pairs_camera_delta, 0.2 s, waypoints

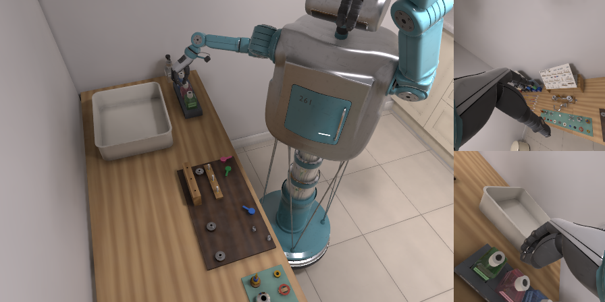R -220 -328 1592, -6 69 72, -89 29 -35, 4, tips 14 34 124, 24 52 125, 6 54 125. L 215 -239 568, -9 78 63, 46 -52 71, 96, tips 15 12 123, 21 -106 124, 4 -106 125. Base. Camera 1133, 0 -66 -75

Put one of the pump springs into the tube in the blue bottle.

R: position x=-7 y=-47 z=+41 rotation rx=+0.5 ry=+5.3 rz=+6.0 grip=-4 thumb thumb_x=+0 thumb_y=+9 thumb_z=-3 index index_x=-1 index_y=-3 index_z=-1 middle middle_x=+0 middle_y=-5 middle_z=-3 | L: position x=+0 y=+0 z=+0
